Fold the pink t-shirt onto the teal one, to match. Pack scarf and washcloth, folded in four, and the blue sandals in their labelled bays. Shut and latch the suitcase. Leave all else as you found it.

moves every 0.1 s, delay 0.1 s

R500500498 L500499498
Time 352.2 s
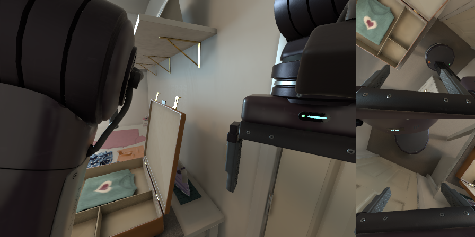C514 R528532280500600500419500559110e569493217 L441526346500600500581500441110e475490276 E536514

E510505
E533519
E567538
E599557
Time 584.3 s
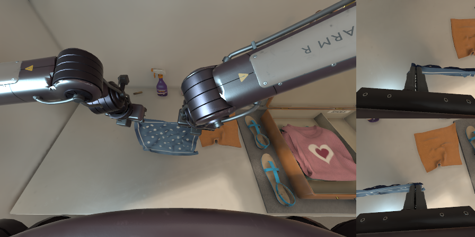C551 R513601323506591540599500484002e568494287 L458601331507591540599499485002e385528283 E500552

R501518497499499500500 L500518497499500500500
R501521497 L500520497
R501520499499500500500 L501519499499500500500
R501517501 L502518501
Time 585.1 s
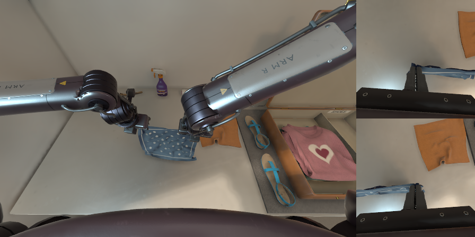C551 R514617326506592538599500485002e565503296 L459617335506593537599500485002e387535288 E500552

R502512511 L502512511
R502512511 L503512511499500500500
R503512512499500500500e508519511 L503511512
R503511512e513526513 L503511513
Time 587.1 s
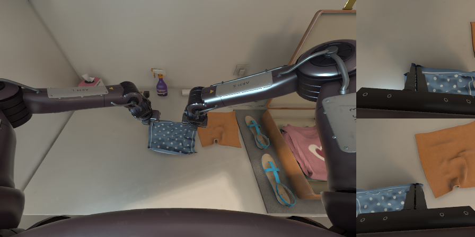C551 R518643355506591540599500485002e570534307 L464644364507591540599500485002e401547300 E500552

R502502503e501507501 L501501502
Re500505501
R500499498
hold
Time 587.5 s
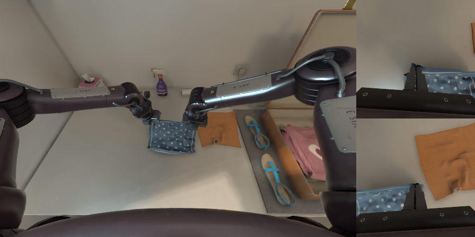C551 R518644356506591540599500485002e571536307 L464644364507591540599499485002e402547300 E500552

hold
hold
hold
R500499499
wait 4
R501501497502500499500 L500501497502500500500
R501504494503500499500 L500503494503500500500
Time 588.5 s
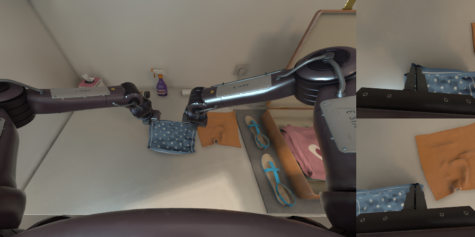C551 R518644356506591541599500485002e571536308 L464644364507591541599500485002e401548300 E500552

R500506490504500499500 L500506491504500499500
R500507489505500499500 L500507490506500499500
R500508489506499499500 L500507489506500500500
R500508489506499499500e500512501 L500506489506500499500e495503496
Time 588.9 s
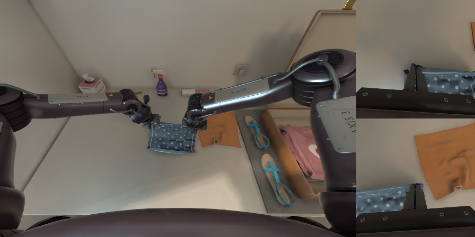C551 R518647353508588547599500485002e570538308 L464647361507588547599500485002e398550298 E500552

R500508489505500499500e503519501 L500508489506500499500
R501508490506500499500 L500507490506500499500
R500508490506500499500 L500507490506500499500
R499507489506500500500 L499507489506499499500
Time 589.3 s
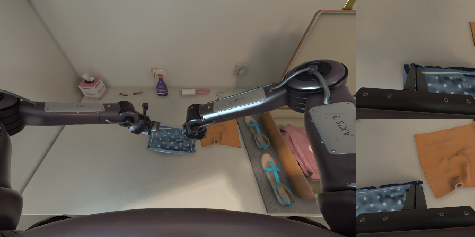C551 R518650348509584554599499485002e570544309 L463650357509583554599500485002e395552296 E500552

R499508489506500500500 L498508489506500499500
R500508489506500499500 L499508489506500500500
R500508490506500499500 L499508489506500499500
R499508489505500499500e496517500 L499508490505500499500
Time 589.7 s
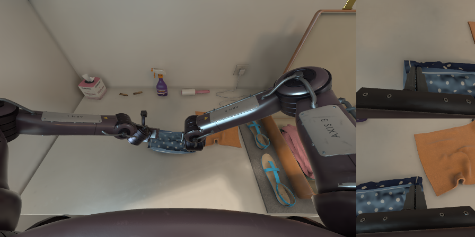C551 R517654344509578562599500485002e567549309 L463654352509578562599500485002e393555294 E500552

R499508489505500499500e500522498 L500508490505500499500e495512494
R500508490506500499500e498520498 L501508490506500499500e493518491
R500508490506500499500 L499509489506500499500e494516491
R499508490506500499500 L499508490506500499500e497515493
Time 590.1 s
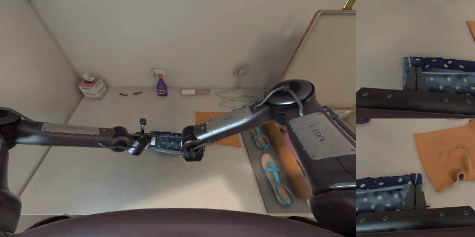C551 R517658340511573568599500485002e565558309 L462658348510573568599500485002e390560290 E500552

R499509490505500499500 L499509490506500500500e498517493
R500509490505500500500 L500509490505500500500e500516495
R500509490505500500500 L500509490505500499500e502515496
R500509490505500499500 L500508491506500499500e503516496
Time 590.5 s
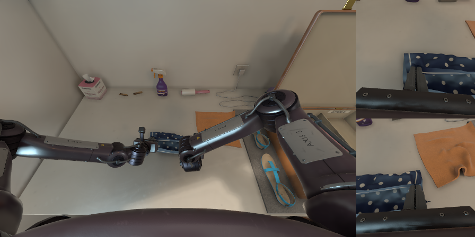C551 R516662336511567573599500485002e562565308 L462662344511567573599500485002e390567288 E500552

R500509489505500499500 L499509490506500499500e504517496
R499509489505500499500 L499509490505500499500e504518496
R499509490505499499500e500520493 L500508491505500499500e504518495
R500509490505499500500e504518492 L500508490505500500500e504519493
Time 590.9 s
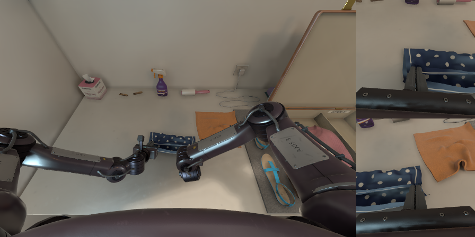C551 R516666332512562578599499485002e561575305 L461666341512561578599500485002e391574285 E500552

R501508491504500500500e501515493 L500508490504500500500e505517494
R500507491503500500500e496512495 L500508492503499499500e506514494
R499505493503500500500 L500506494503499499500e503511495
R499503495 L499504495e502509495
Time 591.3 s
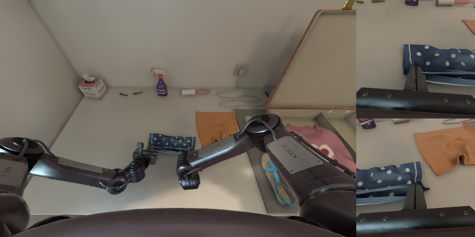C551 R515670329512557581599500485002e561581302 L461670337512557581599500485002e392581283 E500552

R500502497501500500500
L501499498501500500500
L501499499
hold
